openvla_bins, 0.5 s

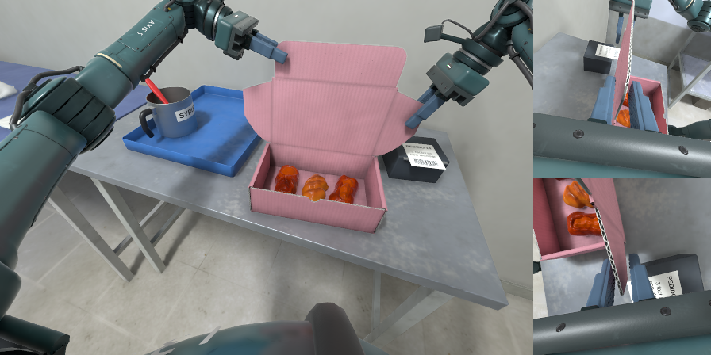R 308 -125 493, -40 61 68, 23 -65 72, 18. L 30 -249 467, 91 41 9, -23 66 -71, 18. Base. Camera 429, 0 -74 -68

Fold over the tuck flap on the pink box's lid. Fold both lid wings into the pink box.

128 128 128 126 129 126 19 128 128 128 128 128 128 19 128 128 128
